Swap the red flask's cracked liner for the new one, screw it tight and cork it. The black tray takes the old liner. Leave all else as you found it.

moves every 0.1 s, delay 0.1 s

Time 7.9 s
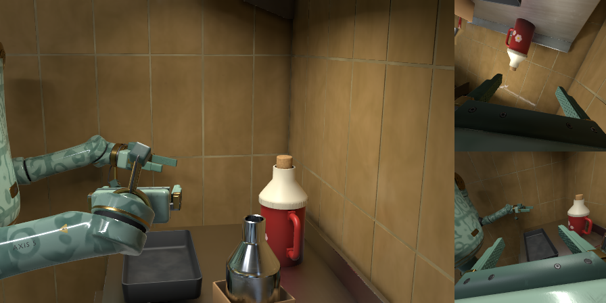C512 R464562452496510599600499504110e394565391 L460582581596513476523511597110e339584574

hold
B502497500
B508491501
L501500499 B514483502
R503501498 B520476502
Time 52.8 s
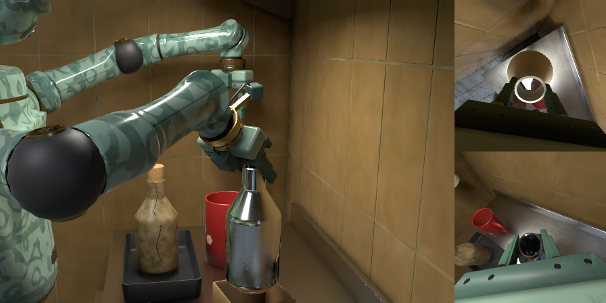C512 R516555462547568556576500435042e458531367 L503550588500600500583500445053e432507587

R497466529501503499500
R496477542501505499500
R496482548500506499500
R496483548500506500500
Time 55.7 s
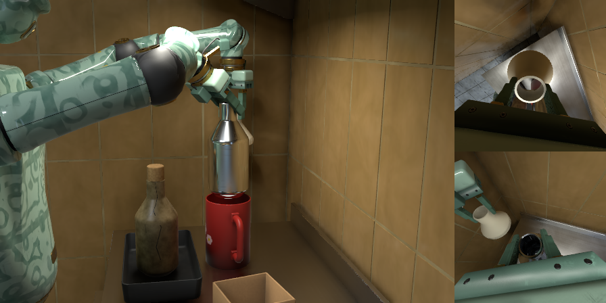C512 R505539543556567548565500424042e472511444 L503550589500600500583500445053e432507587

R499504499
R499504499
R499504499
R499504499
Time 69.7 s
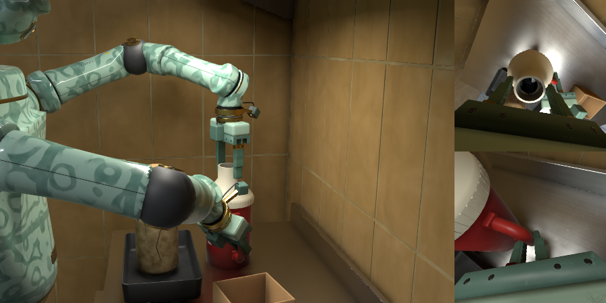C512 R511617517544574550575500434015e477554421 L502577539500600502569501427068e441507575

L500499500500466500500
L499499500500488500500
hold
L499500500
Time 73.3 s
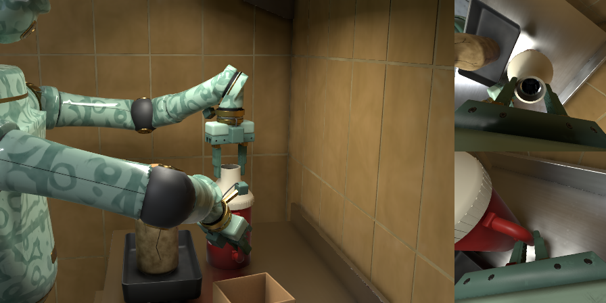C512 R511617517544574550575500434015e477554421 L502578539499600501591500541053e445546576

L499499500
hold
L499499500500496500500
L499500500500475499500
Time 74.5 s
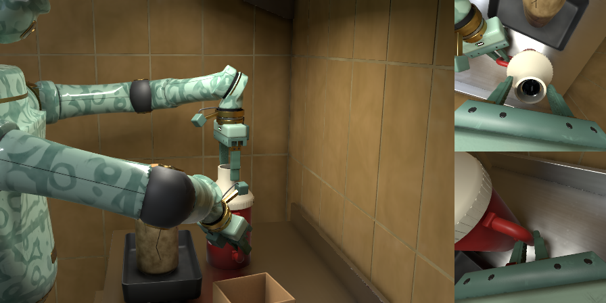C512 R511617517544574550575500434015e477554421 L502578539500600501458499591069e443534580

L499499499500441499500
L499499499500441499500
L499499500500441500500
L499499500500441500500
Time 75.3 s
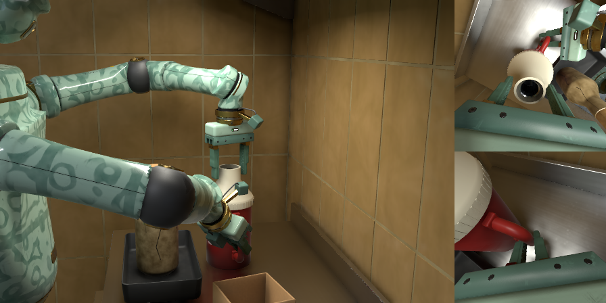C512 R511617517544574550575500434015e477554421 L502578539500600502421501439069e442520579

L500499500500441499500
L500499500499441499500e499482493
L499499500499441499500
L499499500500441499500
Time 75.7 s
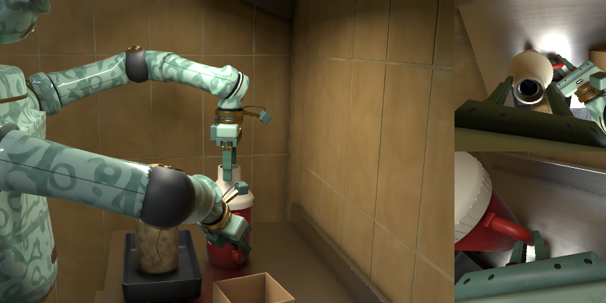C512 R511617517544574551575500434015e477554421 L502578539500600502497502400069e441512577

L499499499500441500500e500491494
L500499499500441499500e500499499
L499499500500445499500e500504503
L499499500500466500500
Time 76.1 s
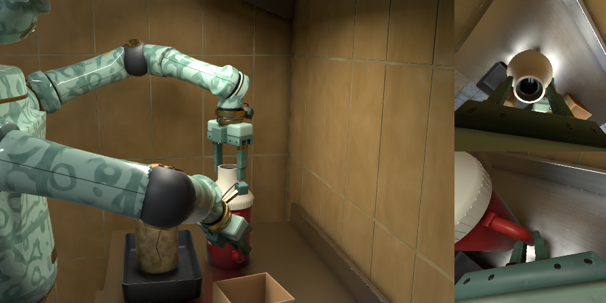C512 R511617517544574551575500434015e477554421 L502578539500600502576501435069e441508575

L499499500500488500500
hold
hold
L500500500500501500460
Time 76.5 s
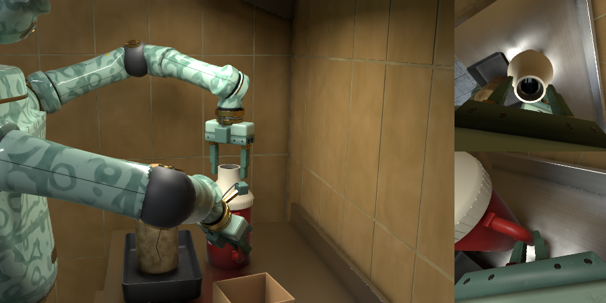C512 R511617517544574551575500434015e477554421 L502578539499600502588501452069e441509575

L500500500500500500460
L499499499500500500460
L499499499500500500490
L499499499500504500490
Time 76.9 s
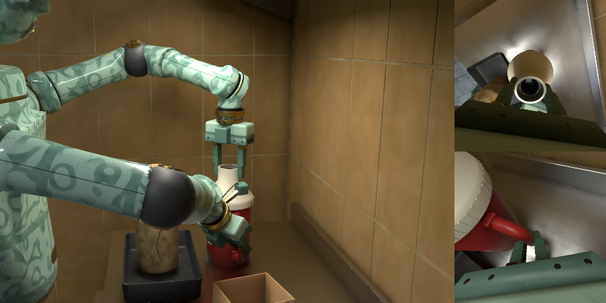C512 R511617517544574551575500434015e477554421 L502578539500600502587501451053e441509575

L499499499500523500490
L499499499500544501500
L500500500499554501500
L499500500499556501500
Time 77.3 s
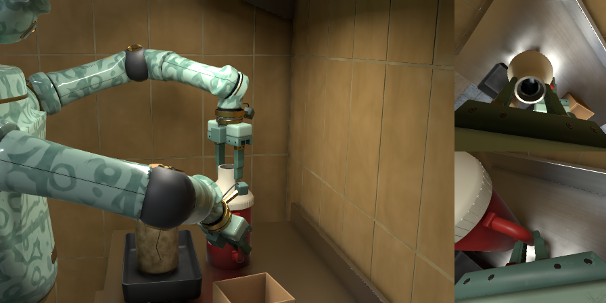C512 R511617517544574551575500434015e477554421 L502578539500600502559502419053e441512577

L499500500500556501500
L499500499500556501500
L499500500500556502500
L499500500501556502500
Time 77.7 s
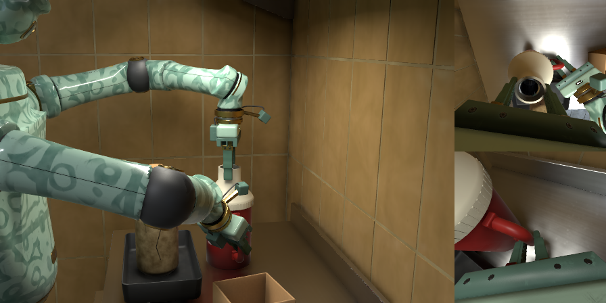C512 R511617517544574551575501434015e477554421 L502578539501600501478501402053e442519580

L499500500501556502500
L499500500501556501500
L499500500501556501500
L499500500502556501500
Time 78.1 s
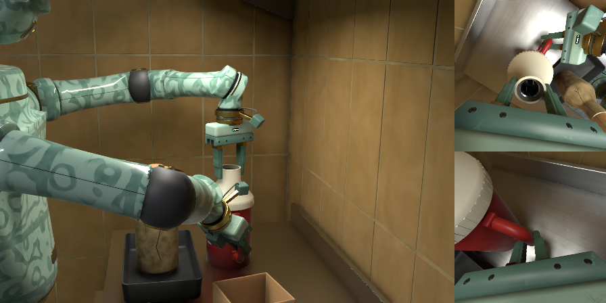C512 R511617517544574551575501434015e477554421 L502578539500600500413500451053e442526581

L499500500502556501500
L499500500502555501500
L499500500502556501500
L499500500502556500500
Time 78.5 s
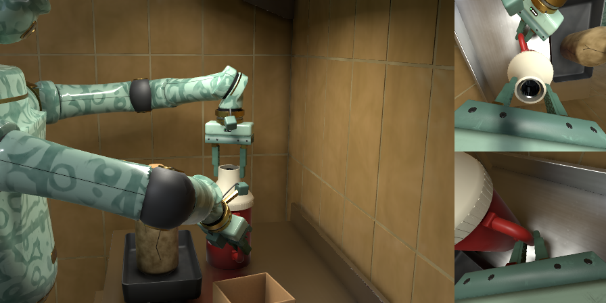C512 R511617517544574551575501434015e477554421 L502578539500600500405500532053e443533580

L499501500502556500500
L499502501502555500500
L499503501502556500500
L500505500502556500500
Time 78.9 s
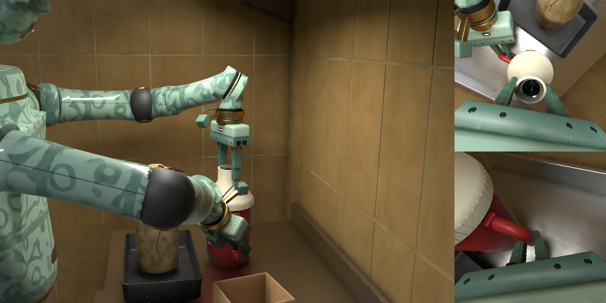C512 R511617517544574551575500434015e477554421 L502578539499600500460500592053e444539579

L500506500502556500500
L499507500502552499500
L499507500502532499500e499507500
L500507500502512499500
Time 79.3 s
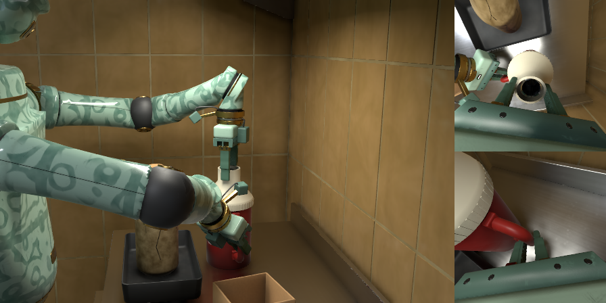C512 R511617517544574551575500434015e477554421 L501578539499600500535500594053e444545577

hold
hold
L499507500502505499500
L500507500502511499500
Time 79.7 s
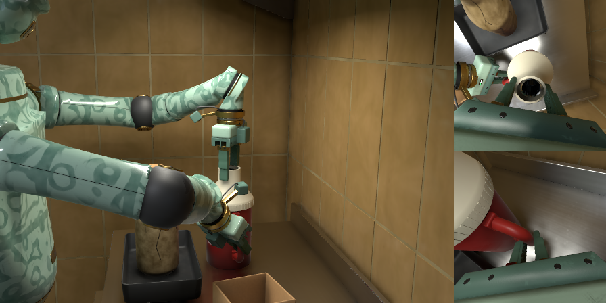C512 R511617517544574550575500434015e477554421 L502578539499600500541500591053e444545577

L500507500502513499500
L499507500501514499500
L499507500502515499500e498503502
L499507500502515499500
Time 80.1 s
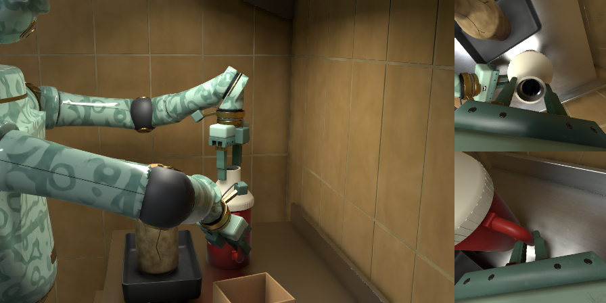C512 R510617517544574550575500434015e477554421 L502578539499600500557500582053e444546576

L500507500501515499500
L500507500501515499500
L499507501501513499500
L499507501501510499500
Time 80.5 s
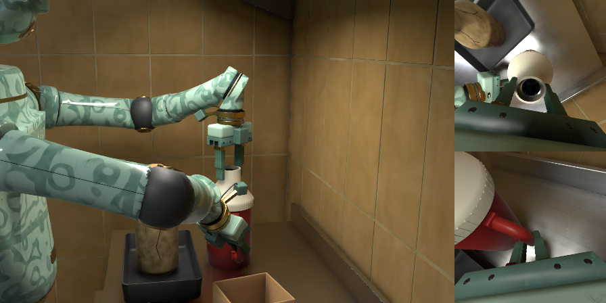C512 R510617517544574550575500434015e477554421 L502578539499600500570501571053e445546576

L499507501501509499500
L500507500501509499500
L500507501501509499500
L499507501501509499500
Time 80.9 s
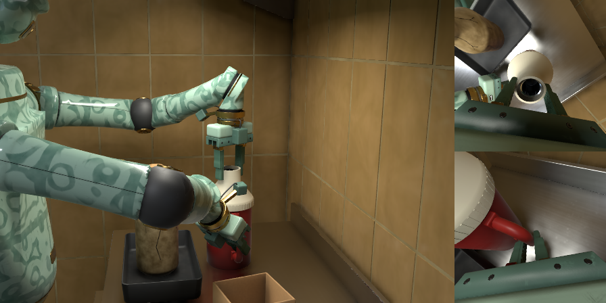C512 R510617517544574550575500434015e477554421 L502578539499600500576501565053e445546576

L499507501501509499500
L499507501501509499500
L499507501501509499500
L499507501501509499500
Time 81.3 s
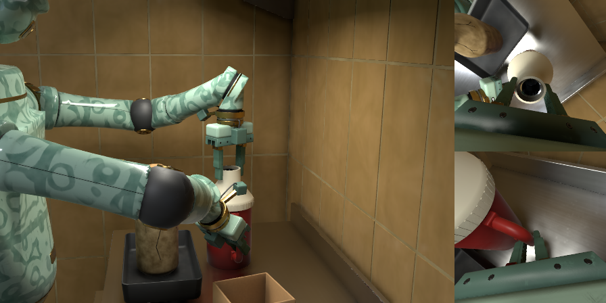C512 R510617517544574550575500434015e477554421 L502578539499600500580500560053e445547576

L499507501501509499500
L500507501501509499500
L500507501501509499500
L499507500501509500500
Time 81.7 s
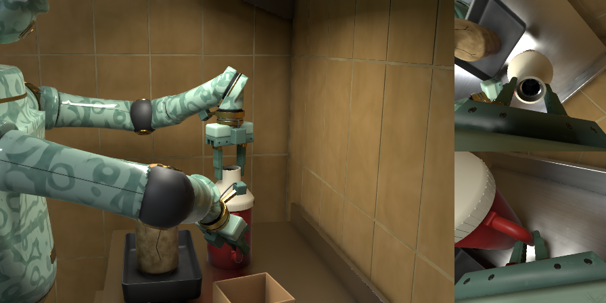C512 R510617517544574550575500434015e477554421 L502578539499600501583500556053e445547576

R500500501500500500500 L501500501500500500500
hold
hold
R500500499
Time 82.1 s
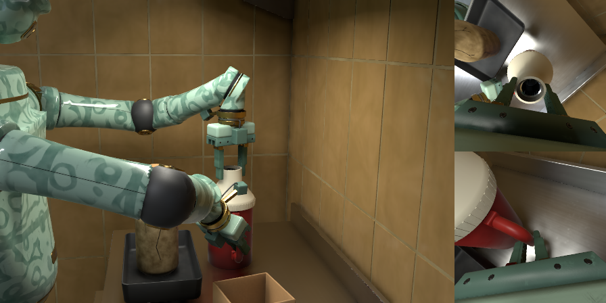C512 R510617517543575551576501435015e477553421 L502579539499600501584500555053e445547576

hold
R500500499500501500519 L499500500500499500520
hold
hold
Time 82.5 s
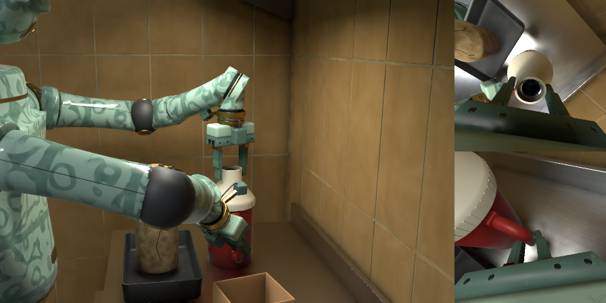C512 R510617517544575550575500434034e477554421 L502579539499600501583500555072e445547576

hold
hold
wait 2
R496494497 L499493499
R491485491500500500540 L499483499e501482503
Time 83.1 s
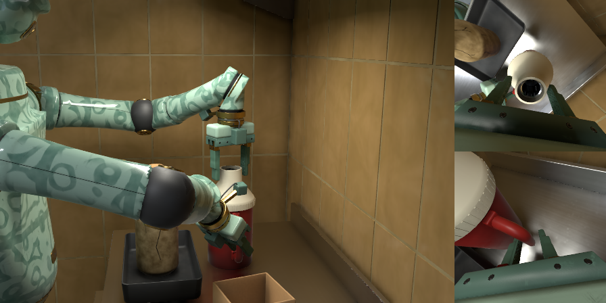C512 R509616517544575550575500434034e477553420 L502578539499600501583500556073e445546576

R484475484500498500540 L500471502e501471504
R476466479499496500526 L500460505500499500510
R469461478498493500500 L501463518500498500500e495468508
R464461481498489501500 L502476535499496500500e490479515
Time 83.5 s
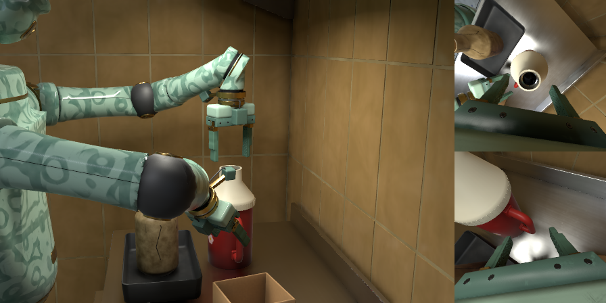C512 R500602508541575552579500438075e478544410 L503563543499600501582500557083e444533578

R462461486498486501500 L503487547499495500500e489489517
R461460491498485501500 L504493550500495500500
R460459495498484501500 L504494550500495500500
R460459500499484501500 L503493550500494500500
